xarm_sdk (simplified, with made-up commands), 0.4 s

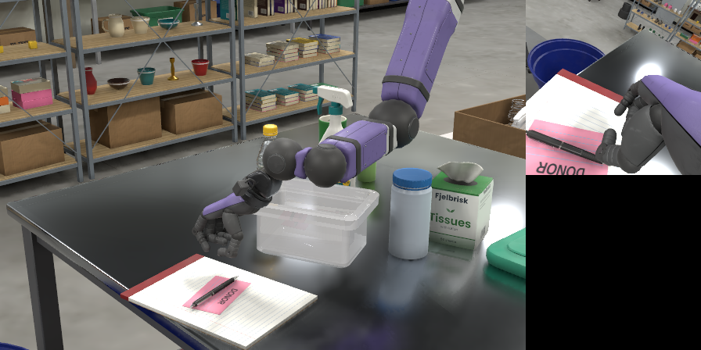R 59 585 60, -8 29 -95, 99 17 -4, 8, tips 18 29 104, 18 67 105, 7 36 86, -9 32 78, -18 32 70. Base. Camera -1007 1379 705, 71 -61 -34, -65 -76 -1
arm.set_servo_cartesian([59.3, 585.4, 59.8, -177.9, -17.5, 98.9])
arm.set_gripper_position(72)
arm.move_thumb(18.0, 28.8, 103.7)
arm.move_index(17.6, 67.4, 105.0)
arm.move_middle(6.7, 36.1, 86.4)
arm.move_ring(-9.0, 31.6, 78.1)
arm.move_little(-18.4, 31.8, 69.7)
base.move(0.0, 0.0, 0.0)

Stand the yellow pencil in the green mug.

arm.set_servo_cartesian([143.7, 596.6, 78.1, -171.8, -24.3, 81.9])
arm.set_gripper_position(68)
arm.move_thumb(17.9, 28.8, 103.7)
arm.move_index(17.3, 67.2, 104.9)
arm.move_middle(6.7, 36.2, 86.6)
arm.move_ring(-8.8, 31.4, 76.8)
arm.move_little(-18.2, 32.0, 70.3)
